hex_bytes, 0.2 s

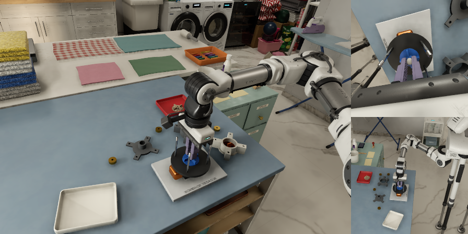R 84 493 485, 1 100 0, -50 0 87, 12. Base. Camera 582, 4 60 80, 100 -7 0

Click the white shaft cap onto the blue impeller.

80080080D800800800C28800800800
